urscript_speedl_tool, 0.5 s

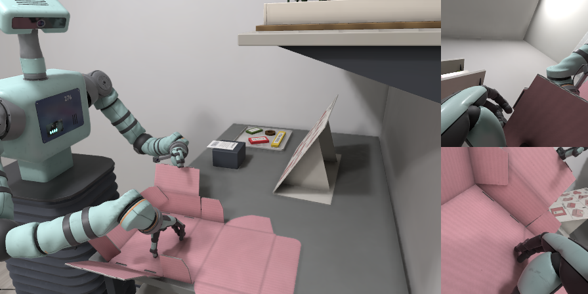R -159 564 679, 3 100 2, 58 -4 81, 78, tips 14 -6 102, 18 89 104, 3 79 106. L -136 430 832, 20 53 -82, -12 85 52, 31, tips 12 -9 91, 13 -67 91, 5 -38 64. Base. Camera 578, -1 39 92, 100 3 0

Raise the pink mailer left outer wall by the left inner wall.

speedl(in_tool([0.000, -0.001, 0.000, 0.00, 0.00, 0.00]), a=5) # right
rq_move(0) # right
set_thumb([-0.002, -0.009, 0.001]) # right
set_index([0.000, 0.000, 0.000]) # right
set_middle([-0.001, 0.020, -0.003]) # right
speedl(in_tool([-0.029, -0.015, -0.057, -0.14, 0.00, 0.00]), a=5) # left
rq_move(175) # left
set_thumb([0.001, -0.004, -0.002]) # left
set_index([0.000, 0.000, 0.000]) # left
set_middle([-0.001, 0.001, -0.002]) # left
set_base([0.000, 0.000, 0.000])
